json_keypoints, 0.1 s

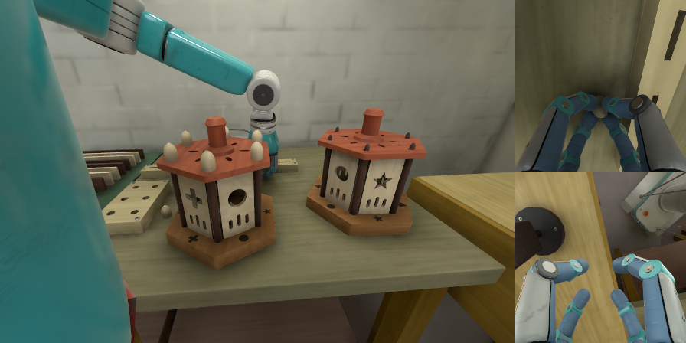R 421 -284 235, -1 -1 -100, 5 100 -1, 39, tips 0 -26 123, 26 0 123, 0 26 123, -26 0 123. L 469 456 21, 11 18 -98, -27 95 14, 10, tips 0 12 122, 12 0 122, 0 -12 123, -12 0 122. Base. Head 52 24. Camera 156 72 254, 56 72 -42, 78 -62 -2
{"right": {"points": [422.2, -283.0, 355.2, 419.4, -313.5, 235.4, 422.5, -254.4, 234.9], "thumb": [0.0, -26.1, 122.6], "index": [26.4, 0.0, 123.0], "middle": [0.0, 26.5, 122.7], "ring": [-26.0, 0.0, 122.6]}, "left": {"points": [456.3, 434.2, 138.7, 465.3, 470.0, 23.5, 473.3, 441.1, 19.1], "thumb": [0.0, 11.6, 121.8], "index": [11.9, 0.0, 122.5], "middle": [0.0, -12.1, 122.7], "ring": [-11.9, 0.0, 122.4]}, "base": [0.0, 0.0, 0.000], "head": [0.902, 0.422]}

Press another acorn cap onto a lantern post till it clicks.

{"right": {"points": [422.4, -283.1, 355.1, 419.7, -313.5, 235.3, 422.7, -254.6, 234.8], "thumb": [0.0, -26.2, 122.6], "index": [25.8, 0.0, 122.9], "middle": [0.0, 26.1, 122.7], "ring": [-26.1, 0.0, 122.6]}, "left": {"points": [456.7, 433.4, 156.3, 467.1, 464.3, 40.4, 472.4, 445.2, 37.5], "thumb": [0.0, -9.5, 106.6], "index": [-19.6, 0.0, 96.9], "middle": [0.0, 20.6, 96.1], "ring": [20.4, 0.0, 96.9]}}
